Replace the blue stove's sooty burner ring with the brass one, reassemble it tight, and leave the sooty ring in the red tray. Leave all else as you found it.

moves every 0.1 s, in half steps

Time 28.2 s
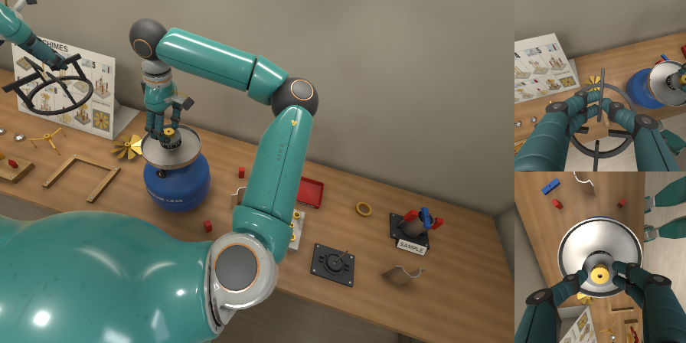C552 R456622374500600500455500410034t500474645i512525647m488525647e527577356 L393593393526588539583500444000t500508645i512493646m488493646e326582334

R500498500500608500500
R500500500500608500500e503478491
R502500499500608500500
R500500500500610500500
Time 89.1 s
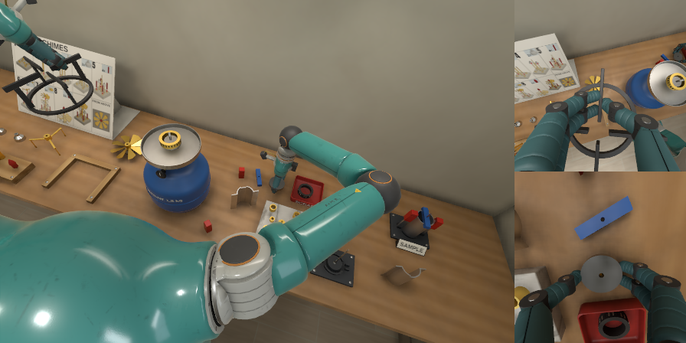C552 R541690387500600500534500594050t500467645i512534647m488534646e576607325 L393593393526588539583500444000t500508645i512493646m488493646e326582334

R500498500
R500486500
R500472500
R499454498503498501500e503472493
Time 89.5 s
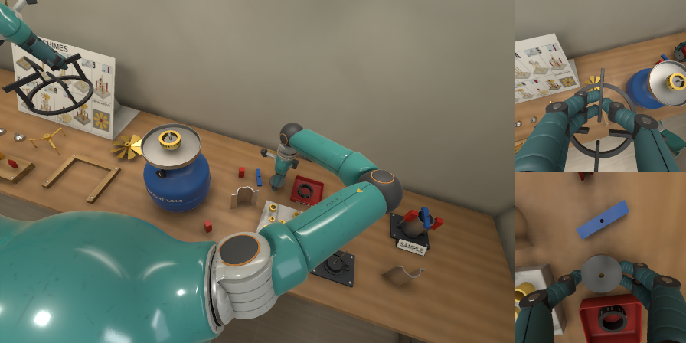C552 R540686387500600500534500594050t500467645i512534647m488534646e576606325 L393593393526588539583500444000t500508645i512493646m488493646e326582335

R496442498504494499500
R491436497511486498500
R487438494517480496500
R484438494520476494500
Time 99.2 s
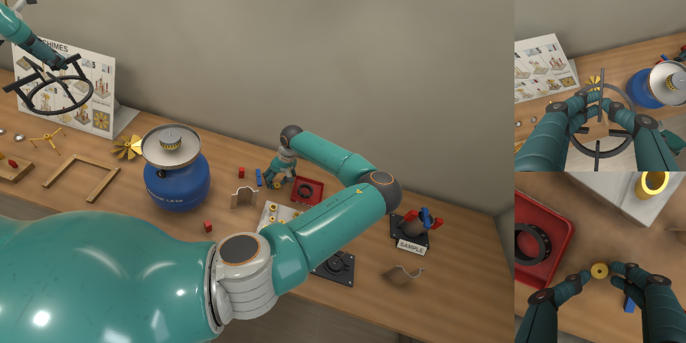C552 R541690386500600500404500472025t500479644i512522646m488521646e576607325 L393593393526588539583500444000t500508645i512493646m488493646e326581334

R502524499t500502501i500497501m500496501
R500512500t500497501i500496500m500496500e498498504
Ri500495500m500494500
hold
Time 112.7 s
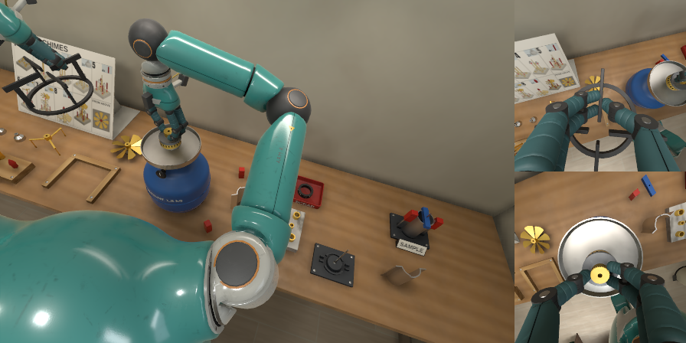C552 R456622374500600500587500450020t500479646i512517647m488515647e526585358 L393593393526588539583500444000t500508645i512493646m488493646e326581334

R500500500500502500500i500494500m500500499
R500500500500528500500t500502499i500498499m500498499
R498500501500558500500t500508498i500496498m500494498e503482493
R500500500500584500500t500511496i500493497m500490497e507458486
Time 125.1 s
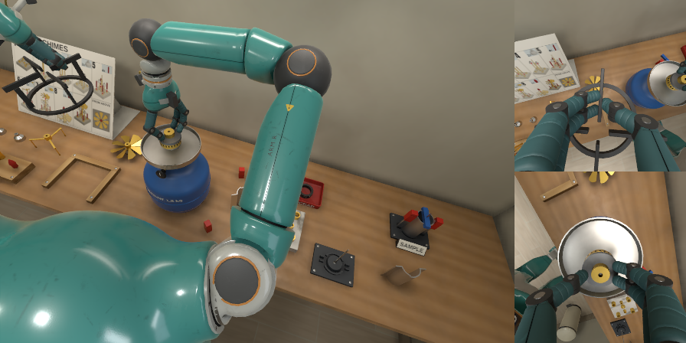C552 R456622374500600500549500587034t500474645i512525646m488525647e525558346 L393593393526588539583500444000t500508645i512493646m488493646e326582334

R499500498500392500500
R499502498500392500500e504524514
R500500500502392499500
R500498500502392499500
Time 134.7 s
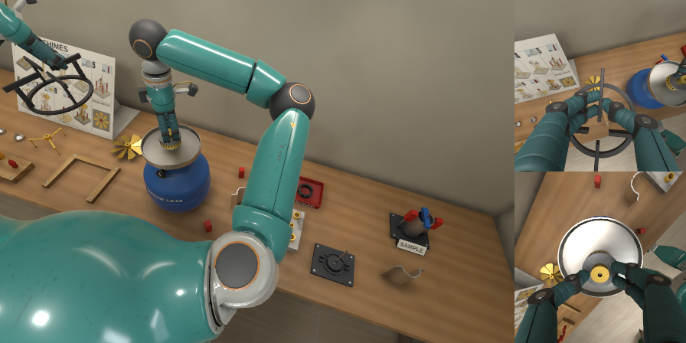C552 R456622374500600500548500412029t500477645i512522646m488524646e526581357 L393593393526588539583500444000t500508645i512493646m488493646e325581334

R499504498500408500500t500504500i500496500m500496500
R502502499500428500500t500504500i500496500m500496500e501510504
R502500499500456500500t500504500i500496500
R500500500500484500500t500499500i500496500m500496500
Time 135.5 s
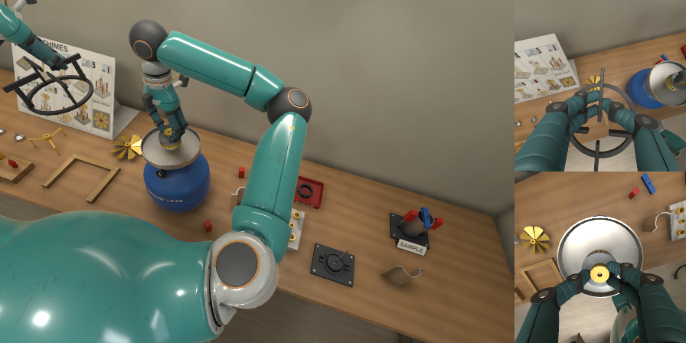C552 R456623374500600500583500444020t500479646i512517647m488516647e526584358 L393593393526588539583500444000t500508645i512493646m488493646e326581334

R500500500500576500500m500497500e506484494
R500500500500590500500t500505499i500495499m500497499
R500502500500598500500t500511496i500491497m500494497
R500502500498600501500e503482493
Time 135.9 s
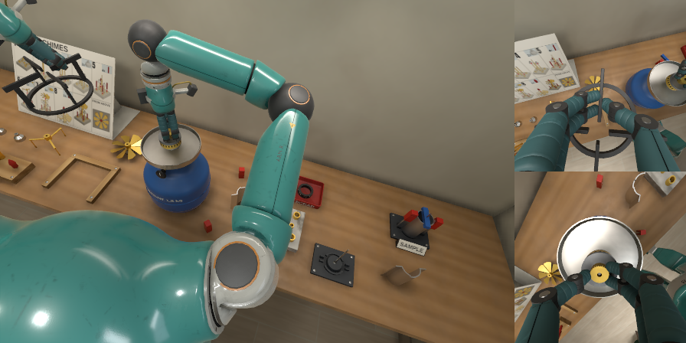C552 R456623374500600500534500406017t500480645i512515646m488513647e526581357 L393593393526588539583500444000t500508645i512493646m488493646e325581334

R502500499498600501500i500494498
R502500499500600500500t500510497i500493498m500493498
R502500499500600500500t500512496i500492498m500492497
R503500498500600500500t500513496i500491497m500491497e503476491
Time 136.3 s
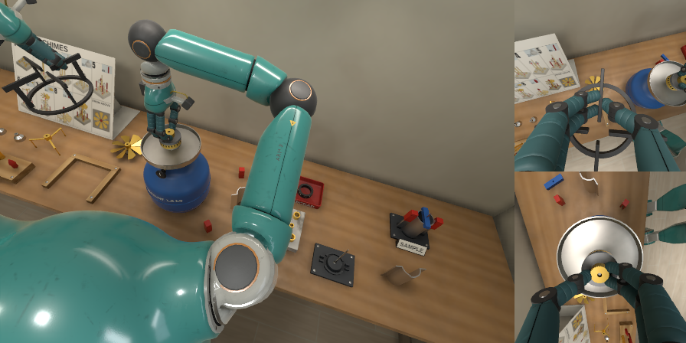C552 R456623374500600500462500407016t500480645i512515646m488513646e527578356 L393593393526588539583500444000t500508645i512493646m488493646e326582335

R503500498500600500500
R502500496500600500500
R502500496498598501500
R502500496498600501500e503480491
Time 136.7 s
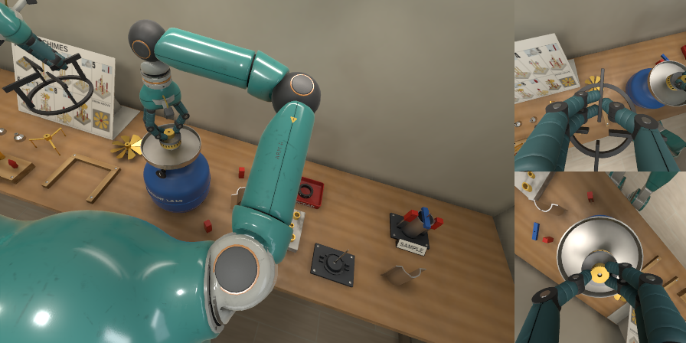C552 R456623375500600500409500458016t500481645i512515646m488513646e527574354 L393593393526588539583500444000t500508645i512493646m488493646e326582334

R502500496498600501500
R501500494500598500500
R501500494500584500500e499480491
R499500496498566501500
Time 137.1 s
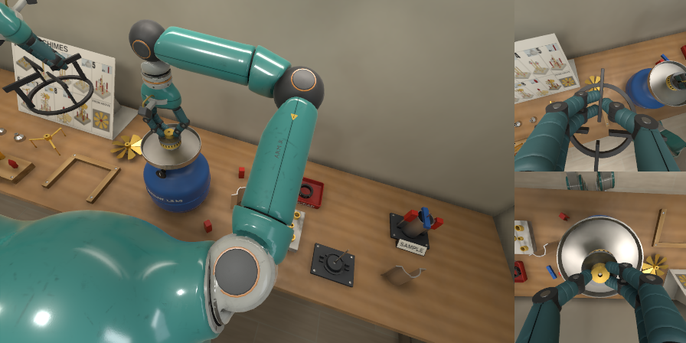C552 R456623375500600501403500525016t500481645i512515646m488513647e527569352 L393593393526588539583500444000t500508645i512493646m488493646e326582334

R499500496498538501500
R499500496500514500500
R499500496500502500500
hold
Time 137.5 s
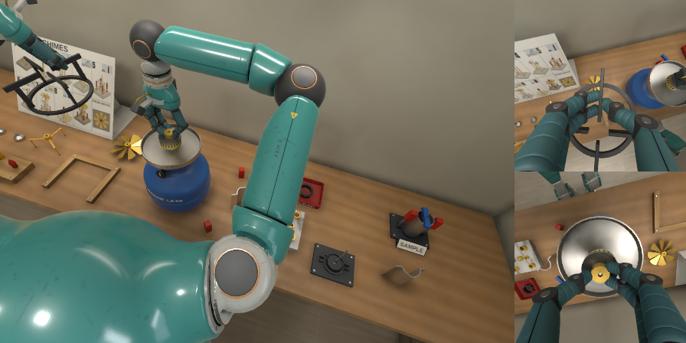C552 R456623375500600500409500542016t500481645i512515646m488513647e527568352 L393593393526588539583500444000t500508645i512493646m488493646e326582334

Rt500515494i500487495m500488495
R499500496500502500500t500524488i500480491m500481491
R499500496500508500500t500529485i500476489m500477489
R498500494500516500500t500529485m500477489
R498500494498524501500i500476489
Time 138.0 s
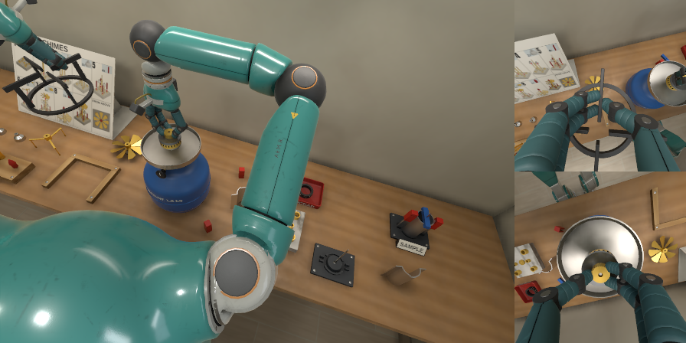C552 R456623375500600501413500549014t500482645i512515646m488512646e527568352 L393593393526588539583500444000t500508645i512493646m488493646e326582334

R497500495498538501500
R497500495500550500500e496484493
R497500495500554500500
R497500495500556500500
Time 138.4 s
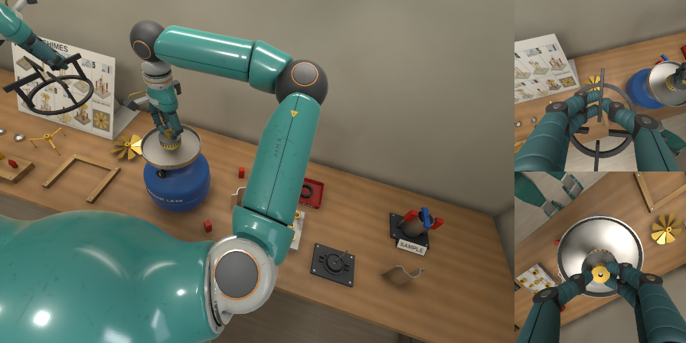C552 R456623375500600501434500575014t500482645i512515646m488512646e527565350 L393593393526588539583500444000t500508645i512493646m488493646e326581334

R497500495498556501500
R495500496498556501500e495484492
R496500498500558500500
R496500498500558500500
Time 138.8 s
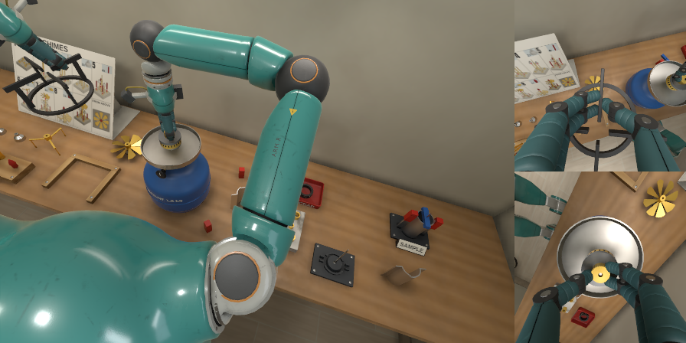C552 R456623374500600500471500596014t500482645i512515646m488512646e526562349 L393593393526588539583500444000t500508645i512493646m488493646e326582334

R496500498498556501500
R496500498498556501500
R494500499500558500500e495484492
R494500499500556500500
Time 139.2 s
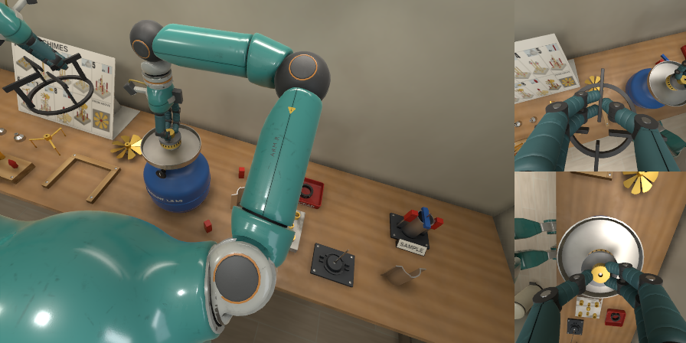C552 R456623374501600500513500599014t500482645i512515646m488512646e526560348 L393593393526588539583500444000t500508645i512493646m488493646e326582334

R496500501501542502500
R496498501501528502500
R496498501500520500500
R496500501500520500500
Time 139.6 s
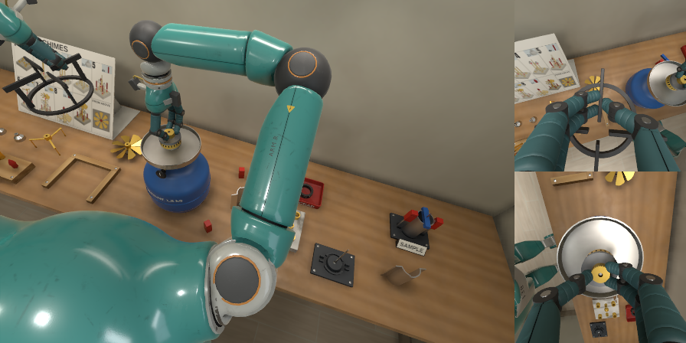C552 R456623374501600500536500593014t500482645i512515646m488512646e525558347 L393593393526588539583500444000t500508645i512493646m488493646e326582334

R496500501500520500500
R500500500500492500500
hold
hold
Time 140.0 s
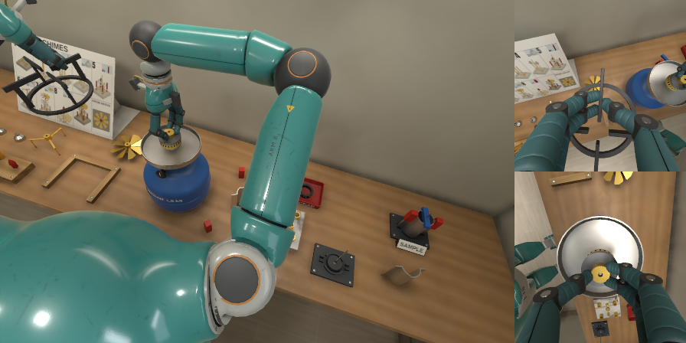C552 R456623374501600500537500593014t500482645i512515646m488512646e525559347 L393593393526588539583500444000t500508645i512493646m488493646e326582334

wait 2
Rt500515494i500487495m500488495
R498500501500502500500t500499500i500499500m500499500
Rt500499500i500501500m500501500
Rt500498500i500503500m500503500
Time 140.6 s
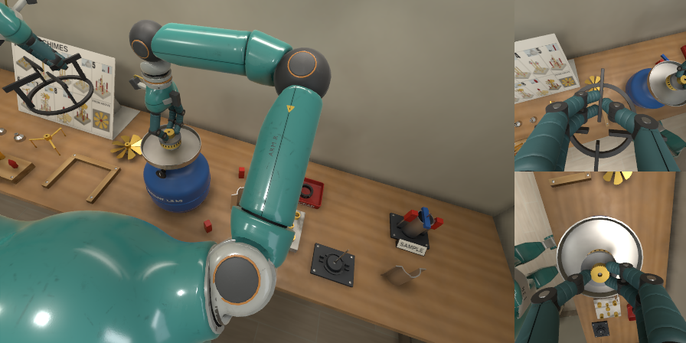C552 R456623374501600500537500593018t500480645i512516646m488513646e525559347 L393593393526588539583500444000t500508645i512493646m488493646e326582334

Rt500497500i500504500m500504500
R499498498t500492500i500509500m500512500
R499488498t500482500i500519500m500522500
R502474499t500482500i500518500m500523499
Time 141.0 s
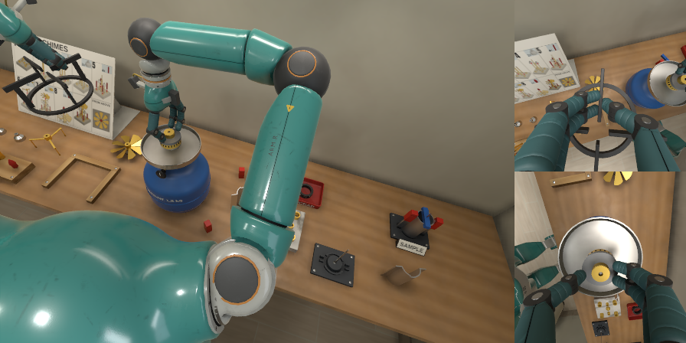C552 R456621374501600500537500593045t500467645i512529647m488529647e525558347 L393593393526588539583500444000t500508645i512493646m488493646e326582334

R504458499t500490500m500514500
R513448498503502501500
R540456495511506502500m500501500e541476468
R569470493517512504500e572478456 L502498499
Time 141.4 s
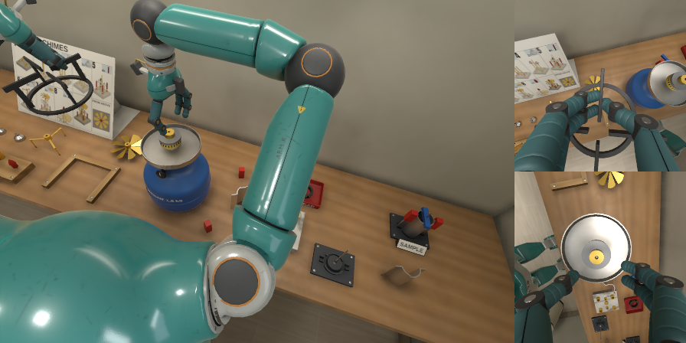C552 R462612374500600505540495592060t500461645i512538646m488538646e529555343 L393593393526588539583500444000t500508645i512493646m488493646e326582334

R593484489521514503500e597500454 L514498496498502501500
R602490488524516504500e609518451 L529500493499506503500
R607492488525516505500 L551502491499510503500
R605490489525516505500 L571502488499512503500
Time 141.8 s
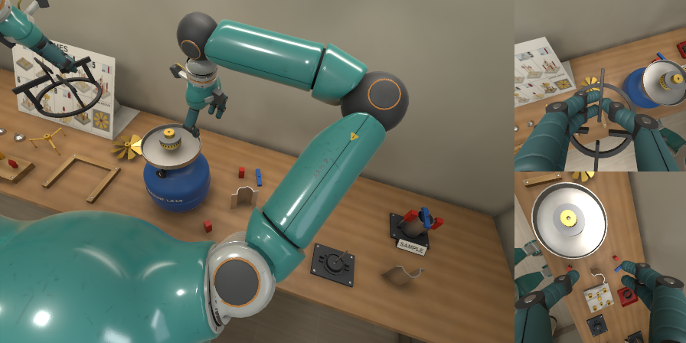C552 R484609372498597524551481584060t500461645i512538646m488538646e551557331 L401594392527589537580501440000t500508645i512493646m488493646e328582338

R605492489524516504500 L583504482498514504500
R604494487524518504500e588544426 L586506482499516506500
R605492489524518504500 L587504484499516506500
R605492489524516504500 L586504482498516504500
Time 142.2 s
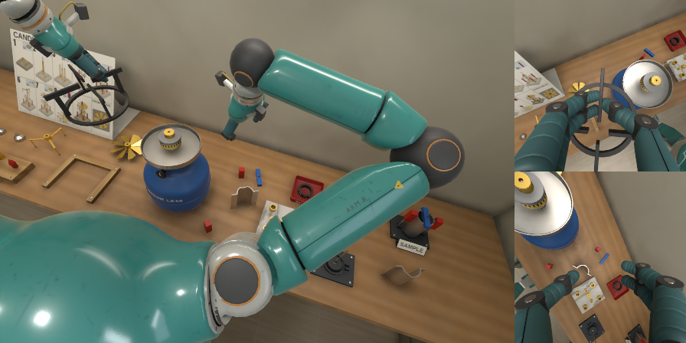C552 R507608370499591541562468572060t500461645i512538646m488538646e571565314 L420595388528590534572503431000t500508645i512493646m488493646e339581350

R602492488524516504500 L585504483499516503500e558488541
R601492490524516504500 L585504483499516503500
R596492490522516505500 L586504482498516504500
R586494492521514503500 L586504482498516504500
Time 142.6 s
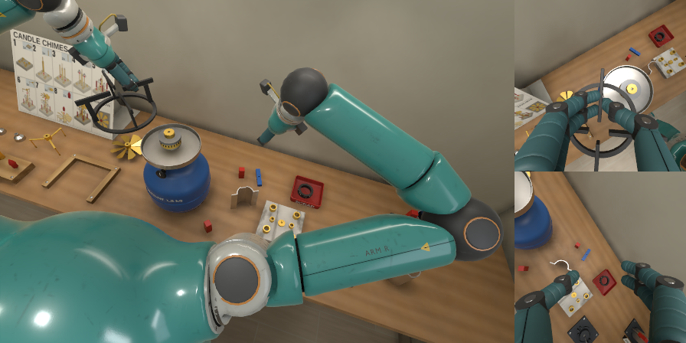C552 R528606367502582557571459557060t500461645i512538646m488538646e582577292 L439597384530591529563504423000t500508645i512493646m488493646e353579359

R561498494516510502500 L586506485499516503500
R538498497508506502500 L585504483499516503500
R518498498 L583504484499514503500
L578504485501514504500
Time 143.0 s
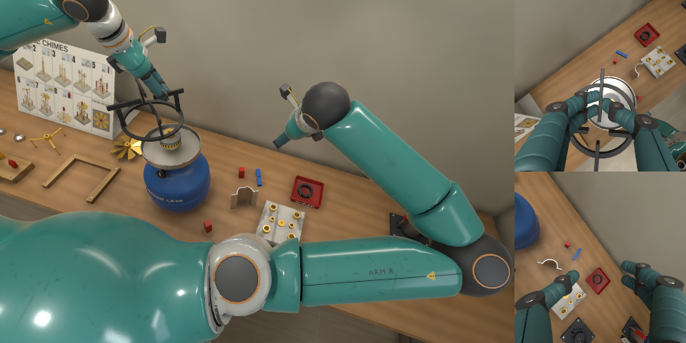C552 R535605367504579561573456552060t500461645i512538646m488538646e585583282 L457598380531592526554506416000t500508645i512493646m488493646e369577365

R500500500502500499500 L559502488499512503500
L535500492
R497500499500500500500 L517498496498502501500
hold
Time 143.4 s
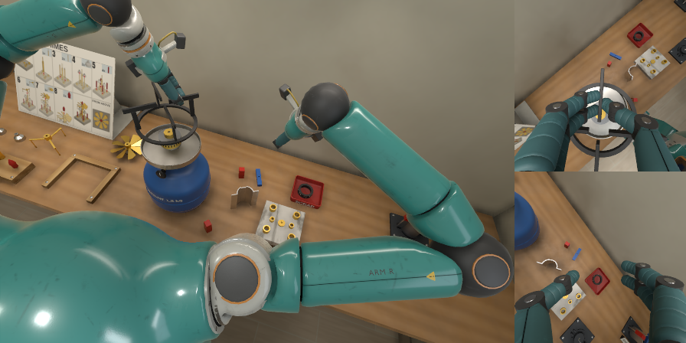C552 R535605367504579562573456552060t500461645i512538646m488538646e585583282 L464599378530592524550506414000t500508645i512493646m488493646e378577367

R500500500
hold
L497500499
L497510499500502500500
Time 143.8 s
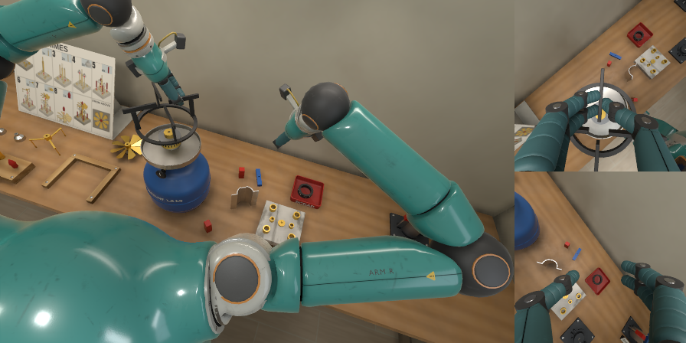C552 R535605367504579561573456552060t500461645i512538646m488538646e585583282 L464599378531592524550506414000t500508645i512493646m488493646e378577367

L499522498
L499536498
L498548501e486520504
L498554501
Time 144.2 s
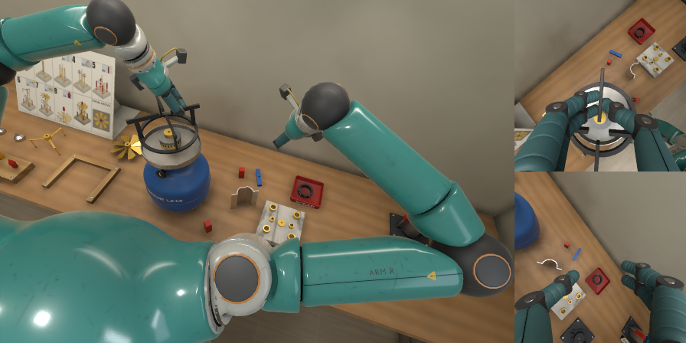C552 R535605367504579561573456552060t500461645i512538646m488538646e585582282 L464608379531592524550506413000t500508645i512493646m488493646e376581368

L497554499
L499546498
L500532500
L499522498
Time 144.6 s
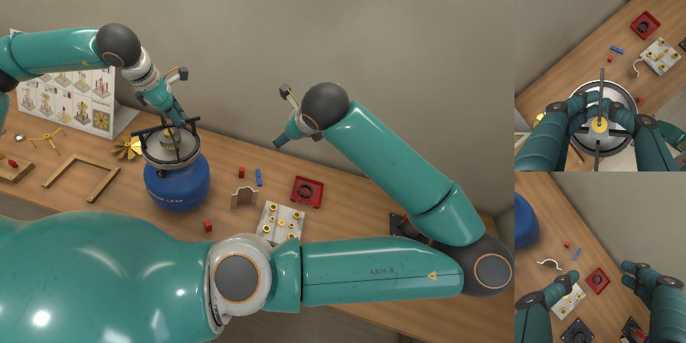C552 R535605367504579561573456552060t500461645i512538646m488538646e585582282 L464617379531592524550506413000t500508645i512493646m488493646e374586369

L499516498
L500516500
L500514500
L499508498
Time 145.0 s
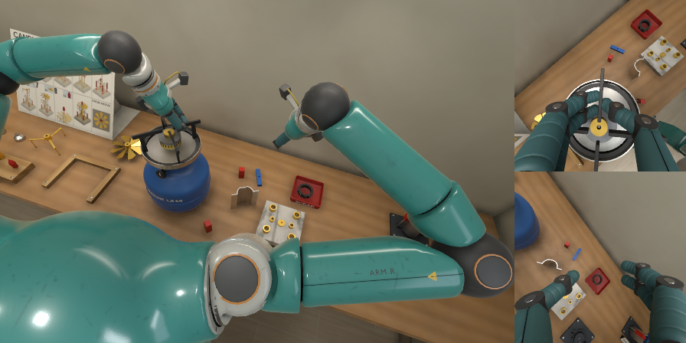C552 R535605367504579562573456552060t500461645i512538646m488538646e585582282 L463620379532592525550506414000t500508645i512493646m488493646e373588369

hold
hold
L500498500500500500500
hold
hold
hold
L500498500
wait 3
L500506500t500476486i500521489m500524486
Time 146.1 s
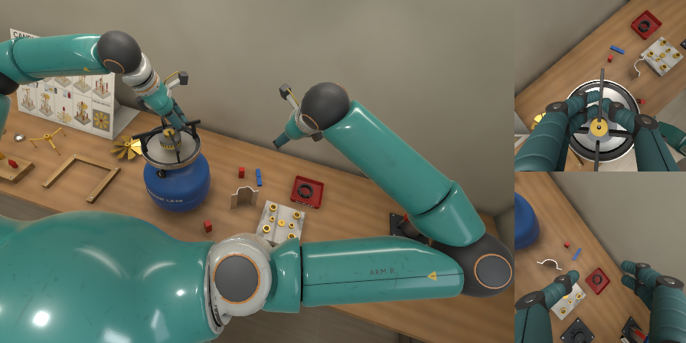C552 R535605367504579561573456552060t500461645i512538646m488538646e585582282 L464620379532591525550506414000t500508645i512493646m488493646e373588369

L500510500501502502500t500492497i500506498m500507497
L499510498499502503500t500501500i500499500m500499500
Lt500502500i500498500m500498500
Lt500503500i500497500m500497500
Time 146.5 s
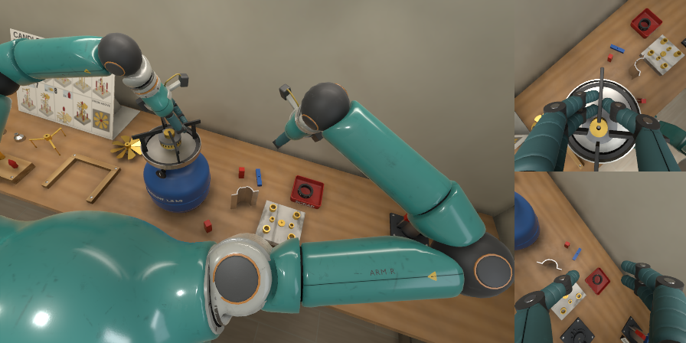C552 R535605367504579561573456552060t500461645i512538646m488538646e585582282 L464621379531592525549507413003t500511645i512490646m488491646e373588369

Lt500504500i500496500m500495500
Lt500514500i500487500m500487500
L500498500t500521500i500480500m500480500
L500488500t500523500i500476500m500476500
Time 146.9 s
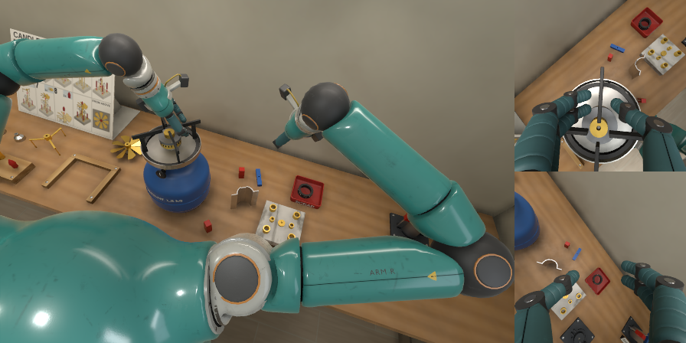C552 R535605367504579561573456552060t500461645i512538646m488538646e585582282 L463621378531592524549507413035t500527645i512476647m488476646e373588369

L500476500
L500458500m500490500
L497444499
L481444500502498499500
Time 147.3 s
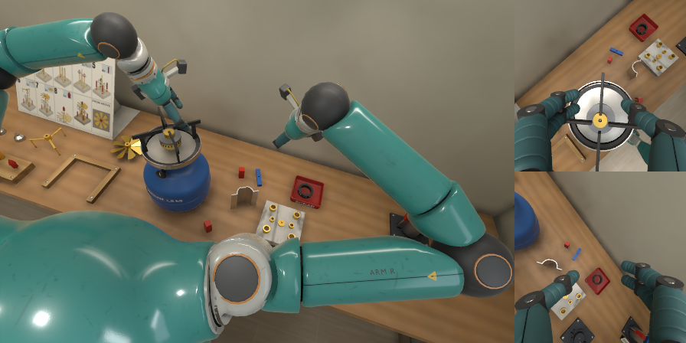C552 R535605367504579561573456552060t500461645i512538646m488538646e585582282 L463611378531592525549507413059t500539645i512463646m488463646e374584368

L461450499504494495500
L434458498505490490500
L414466496506488487500
L402472497506486487500
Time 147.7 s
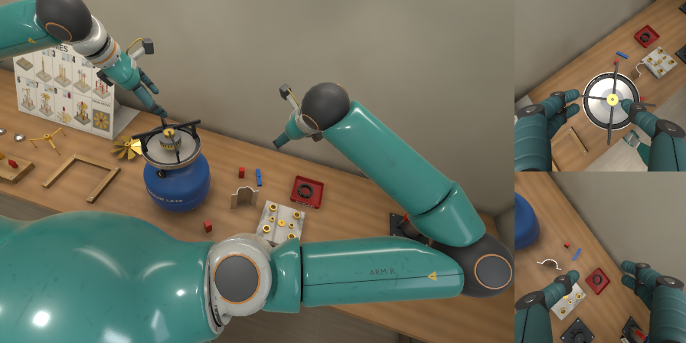C552 R535605367504579561573456552060t500461645i512538646m488538646e585582282 L448602378536588531556506417059t500539645i512462646m488462647e361582363

L401472495505486485500
L402472497505486485500
L404472496506486487500e400502424
L410474497504486488500e411498417
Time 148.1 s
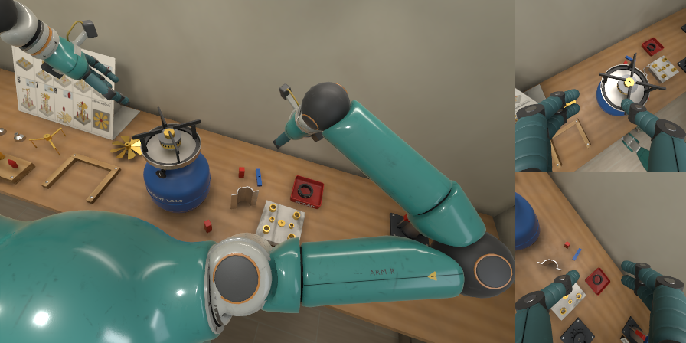C552 R535605367504579562573456552060t500461645i512538646m488538646e585582281 L427596378542582539565502424059t500539645i512462646m488462647e339583350

L421476496505488490500
L444484498503492493500
L467490497502496496500
L486496500
